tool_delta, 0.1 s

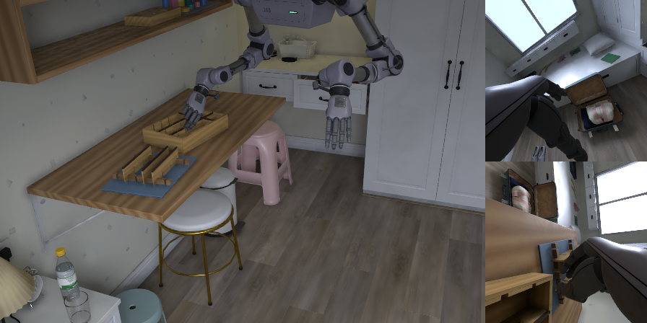R -262 760 1908, -61 79 -9, 17 2 -98, 16, tips 15 31 124, 22 62 125, 5 62 125, -11 40 66, -27 37 60. L 258 658 1486, -6 100 -4, 17 5 98, 96, tips 15 12 123, 26 -105 124, 5 -106 125, -16 -106 122, -40 -102 103. Base. Camera 1757, -2 44 90, 100 4 0

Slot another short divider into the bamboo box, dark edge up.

R491518506489500485499t501499500i500500501m500500500r500500499l500500500 L500500500 B500500500
